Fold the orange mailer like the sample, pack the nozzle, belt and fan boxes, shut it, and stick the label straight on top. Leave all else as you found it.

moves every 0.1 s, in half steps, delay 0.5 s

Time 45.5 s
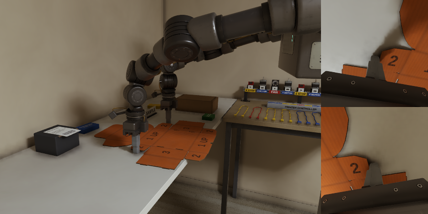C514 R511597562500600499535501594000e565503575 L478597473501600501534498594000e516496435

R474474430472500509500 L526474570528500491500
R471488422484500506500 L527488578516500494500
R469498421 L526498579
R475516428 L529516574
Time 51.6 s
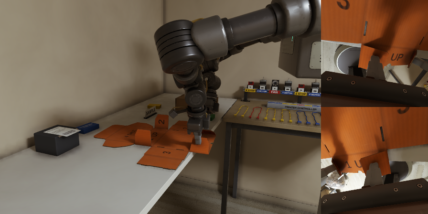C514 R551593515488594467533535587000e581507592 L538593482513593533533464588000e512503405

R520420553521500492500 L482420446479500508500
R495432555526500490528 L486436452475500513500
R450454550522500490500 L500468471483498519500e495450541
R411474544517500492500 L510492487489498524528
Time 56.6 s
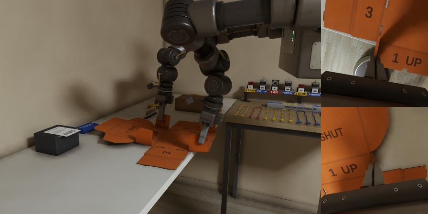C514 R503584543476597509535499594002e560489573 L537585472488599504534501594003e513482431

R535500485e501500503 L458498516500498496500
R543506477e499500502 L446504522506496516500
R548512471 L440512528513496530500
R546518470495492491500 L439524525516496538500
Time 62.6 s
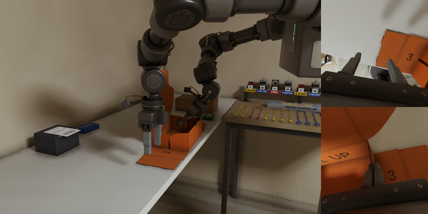C514 R524589536441577523536500593002e564501574 L494583438500600500537500593068e509481390

L503488512503500499500
L506470522516500498500
L510452533529500498500
L515442546539500495500
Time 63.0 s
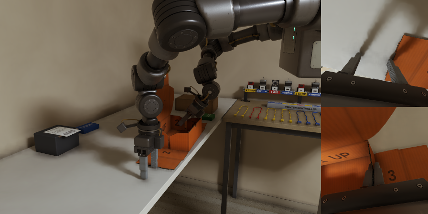C514 R524589536441577523536500593002e564501575 L492597434500600500537500593068e510489391

L519442556543500497500
R500524500 L522446564541498501500
L521450566537494505500
R498524499 L525450572532492512500
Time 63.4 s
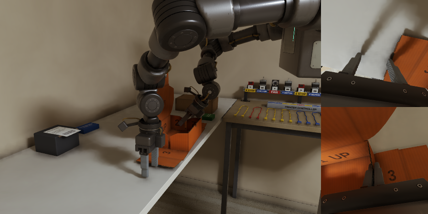C514 R524589536441577523536500593002e564501575 L493592436500600508536493593065e510486385

L528454580526492516500e502502495
L533466593515494511500e487498534
L534486600e477504571
L535512603e477516592
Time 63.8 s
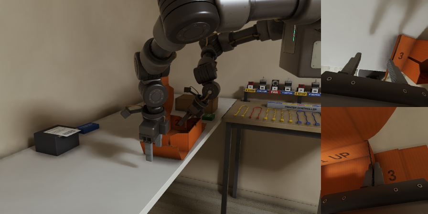C514 R524589536441577523536500593002e564501575 L497581446499595532535470589067e514484372

L536534601
L535530599
L530518590498500499500
R497502501500500500500 L495506502500500500500
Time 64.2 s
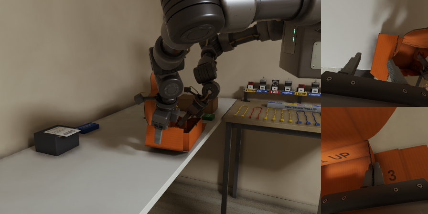C514 R524589536441577523536500593002e564502574 L505573465489588546533460585068e512485377

L498506504
hold
hold
hold
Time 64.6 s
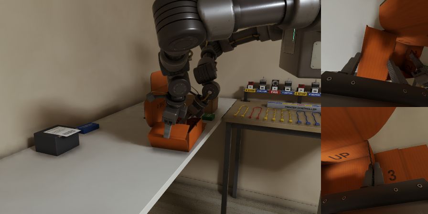C514 R524589536441577523536500593002e564502574 L510576478489589545533460586068e510488390

hold
R498514499 L498504499490502502505
R500520500504498506500 L497504497482502505512
R499526502503500508500 L496504498485500504500
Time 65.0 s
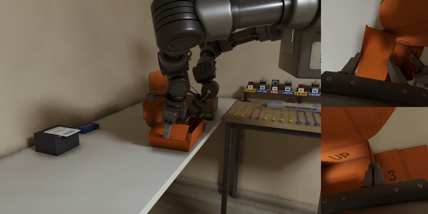C514 R523589536442578523537500593002e564501574 L509577478489589545533460586068e510488391

R499530502 L498508499495500502518
L498512504506500496500
L499516506514500493500
L501518513521500492500
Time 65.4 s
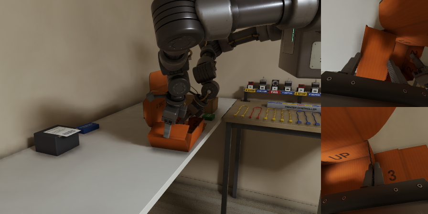C514 R523589536442578523537500593002e564502575 L509577478489590542534464587068e509486395

L501516518524500491500
L499512513516500494500
L497506507
hold
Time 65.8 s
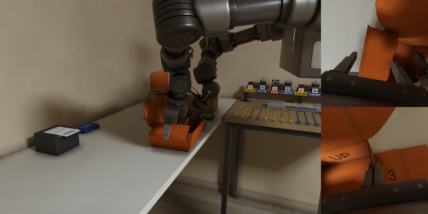C514 R524589536441577523537500593002e564502575 L510578478488591541534465587088e509489394

hold
L496500505498500499485
L497498507498500499479
L497498512496500500500
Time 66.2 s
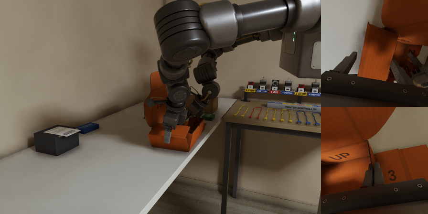C514 R524589536441577523537500593002e564502575 L511580480493585552532452582088e511494388

L499500513
L499498513497500501500
hold
L496502505
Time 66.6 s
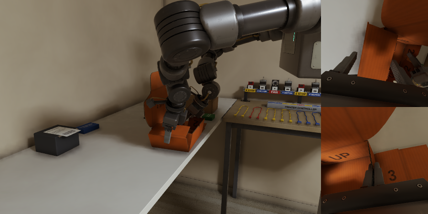C514 R524589536441577523537500593002e564502575 L511579481493585552532452582078e511494388

hold
hold
L500502515496500500500
L504500526493500501500
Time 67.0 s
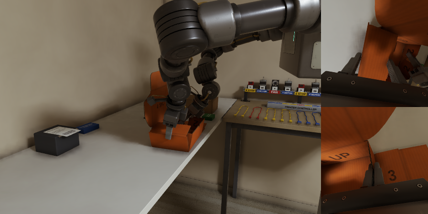C514 R524589536441577523537500593002e564502575 L511579482492586550533454583067e510493391

L506500531492500503500
L504502526492500503500
L501512518482500507500
L499522508469500510500
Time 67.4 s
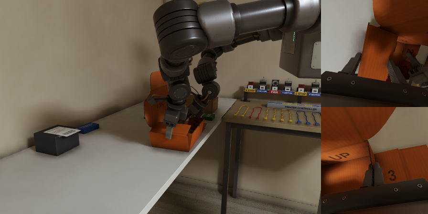C514 R524589536441577523537500593002e564502575 L512579483492586550533455583067e510492392

L496530500464500512500e502476599
L492534492463500514482
L488538488462500516500
L486542487466498518500
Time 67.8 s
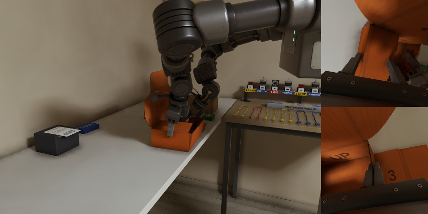C514 R524589536441577523537500593002e564502575 L513579487488591540534466588067e509490402

L484540493481498518500
L481540494495500517500
L478538490502500516500
L475536487502500514460
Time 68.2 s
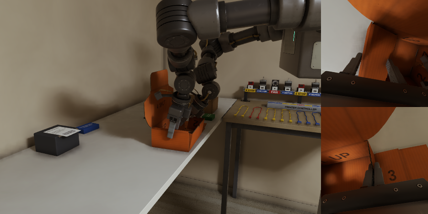C514 R524589536441577523537500593002e564502575 L513584486479596519536489593051e511487422

L477530483500498511460
L479524482498498505460
L480518480494498504467
hold
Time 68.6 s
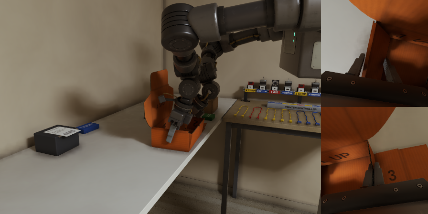C514 R524589536441577523537500593002e564502575 L511589485468594514537499593050e513491428

L485512489
hold
hold
hold
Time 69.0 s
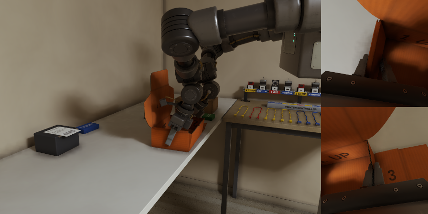C514 R524589536441578523537500593002e564502575 L510592484464592516537498593027e513493427

hold
hold
hold
hold
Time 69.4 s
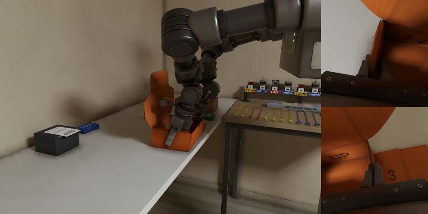C514 R524589536441578523536500593002e564502575 L509592483464592515537499593022e513493426

hold
hold
hold
hold
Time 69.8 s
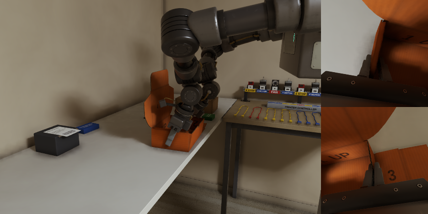C514 R524589536441578523536500593002e564502575 L509592483464592515537499593019e513493426

hold
hold
hold
hold
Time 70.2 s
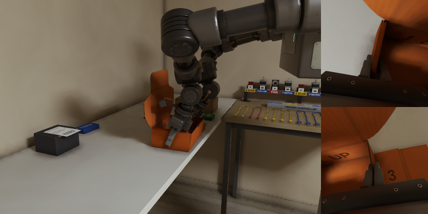C514 R524589536441578523536500593002e564502575 L509592483464592515536499593016e513493426

L491518500
L491530500
L491540500
L490548502
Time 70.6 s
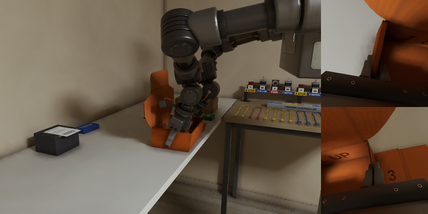C514 R524589536441578523536500593002e564502575 L509592483464592515536499593013e513493426

L493548501
L492544499496498498500
R492506503499500497500 L492506503499500497500
hold
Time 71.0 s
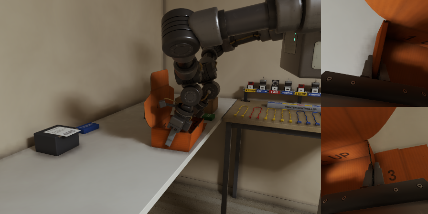C514 R524589536441578523536500593002e564502575 L509593482462591515536500593012e513494426

R492508503500500500500
hold
hold
hold
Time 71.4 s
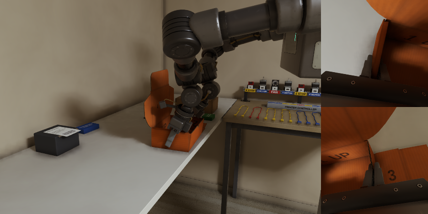C514 R523589536442579523537500593002e564502575 L508593483464592516537499593013e513494425

hold
hold
hold
L500504504502500501500
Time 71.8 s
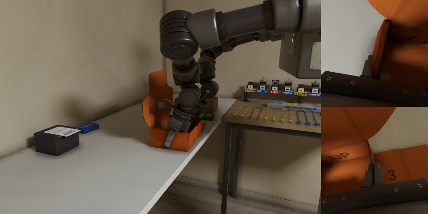C514 R523589536442578523537500593002e564501575 L508593483464592515537499593012e513494426

L500504504502500501497
L500504504502500501508
hold
L503504503501502498500
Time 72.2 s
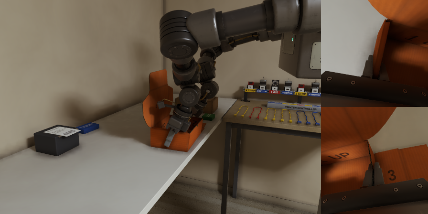C514 R523589536442578523537500593002e564501575 L508593483464592515537500593009e513494426

L504508502499502493500
L501512498496500489483
hold
L497506497
hold
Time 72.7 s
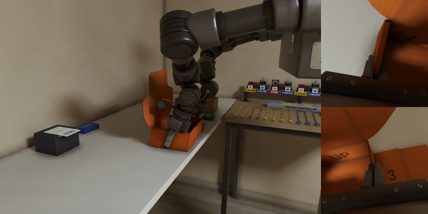C514 R523589536442578523537500593002e564501575 L508593483464592515537499593017e513494426

hold
hold
hold
hold
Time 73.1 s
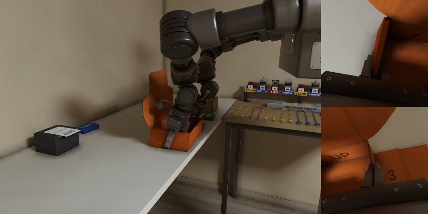C514 R523589536442578523537500593002e564501575 L508594482469594513537500593009e513494426

L499514502503500499504
L500524504
L500534504
L500542504501500498504
L501542503
L499538502503500499504
L498526504
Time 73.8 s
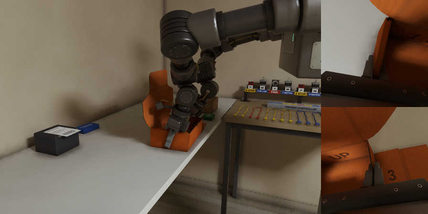C514 R523589536442578523537500593002e564501575 L508594483469594513537500593009e513494426

L498516504
L498514504
hold
hold
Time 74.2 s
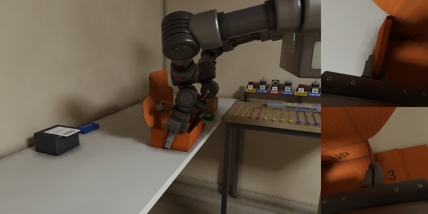C514 R523589536442578523537500593002e564501575 L508595482469594512537500593009e513495426

R496508500500498500511 L498514504502500501490
hold
hold
hold
R497506501
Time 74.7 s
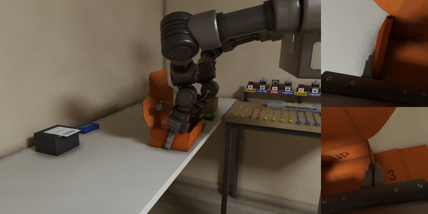C514 R523589536442578523537500593002e564502575 L508595482470594512537500593009e513495426

hold
R503490499499500493500
R512462497492502479500
R520438504488502468500
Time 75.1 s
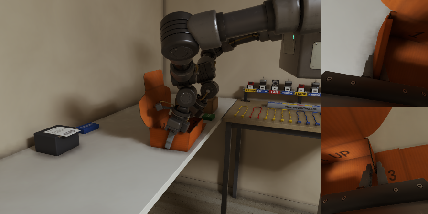C514 R523589536442579522536500593013e564501575 L508595482470594512537500593009e513495426

R531434518487502461500e503406534
R542452545488500464540e523412552
R547480577491500472540e554448581
R550502601492500479540e579480594
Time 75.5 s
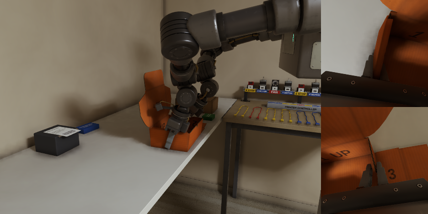C514 R524586535447583520536501593013e564498576 L508595482470594512537500593009e513495426

R548512609491500481540
R546518608492500479538
R544522609492500479500
R540528607492500479500
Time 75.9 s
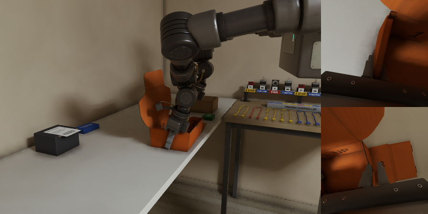C514 R533576543468594513537500593030e569483587 L508595482470595512537500593009e513495426

R538534607492500479500
R532556586493500477500e533514519
R519586552492500479500
R505588524494500484500
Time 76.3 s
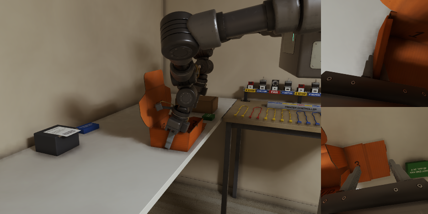C514 R543579565481598507537500593082e588482604 L508595483470595512538500593009e513495426

R500564509
R497534497501500498500
R495514487
R491512481
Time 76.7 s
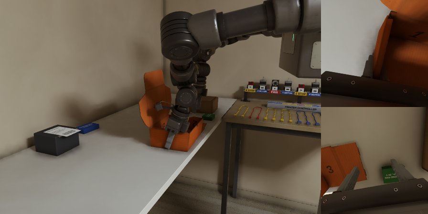C514 R550590582496600501537501593082e595487609 L508595483470595512538500593009e513495426

R492510479
R492506479
R494498484 L497514501
R492478483
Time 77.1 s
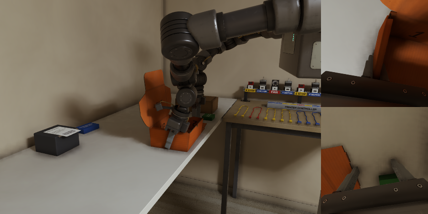C514 R550597583500600501537500593080e593491606 L508595483470595512538500593009e513495426

R489446480 L497514501503498503500
R486426472
R483422464
R486440468e492460499
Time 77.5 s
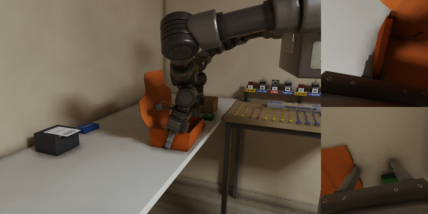C514 R550597582500600501538499593080e592491606 L508595483470595512538500592009e513495426

R491466481 L499514502
R499504502
R507544523
R513576534
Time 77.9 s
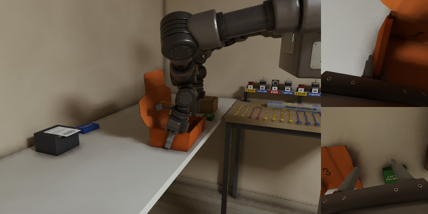C514 R548585578500600501538499593081e591484606 L508595483470595512538500593009e513495426

R512594532
R504576515
R496538494
R491508485
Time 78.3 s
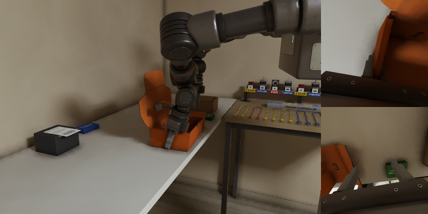C514 R548584578500600500537500593082e591483607 L508596483470595512538500593009e513495426

R493504486
R493488486493500506500
R489466475483500514500 L498514504
R484448462473500521500
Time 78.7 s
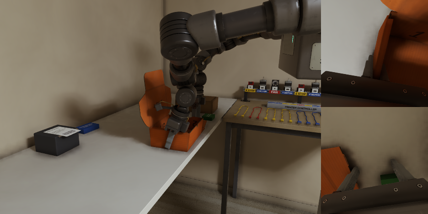C514 R550597582500600501537499593080e592492606 L508596483471595512538500593009e513495426

R481444454470500524500e558480532
R479446449471502526500e556486527 L497514501
R475444443472504529500e557494525 L499514502
R474450434478506530500e545504518
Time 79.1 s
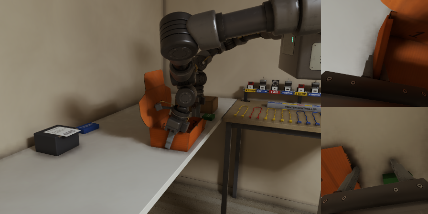C514 R549595580496600495538506592080e595490608 L508596483471595512538500593009e513495426

R470454424484508530500e526510509
R464462412489508526500e496510498
R461480404488504517500e463514484 L497514501
R459504399490500509500e439526469
